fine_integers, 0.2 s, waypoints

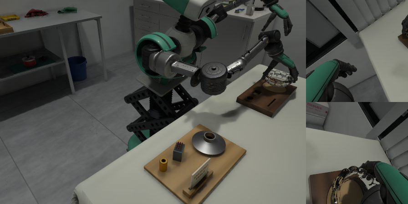R 533 139 968, 0 -1 -100, 80 60 -1, 96, tips 15 -17 120, 21 114 119, 4 108 125, -13 109 120, -28 103 103. L 417 416 1098, -1 0 -100, -100 0 1, 96, tips 15 12 123, 21 -106 124, 4 -106 125, -13 -107 122, -28 -104 102. Base. Camera 629 -931 1448, -51 65 -57, 79 62 1
53307,13902,96768,14052,28047,-159,9600,1532,-1722,12042,2101,11425,11897,376,10781,12475,-1286,10944,12046,-2845,10342,10282,41743,41623,109848,22172,-22187,-70,9600,1510,1201,12308,2107,-10566,12423,401,-10620,12530,-1251,-10691,12154,-2811,-10438,10221,0,0,0

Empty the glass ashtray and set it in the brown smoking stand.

53248,13781,96451,14060,28042,-94,9600,1052,-114,12344,1958,9981,12391,431,9977,12575,-1029,9797,12334,-2835,10400,10265,41696,41576,109892,22176,-22189,-65,9600,1510,1201,12308,2107,-10566,12423,401,-10620,12530,-1251,-10691,12154,-2811,-10438,10221,0,2,1
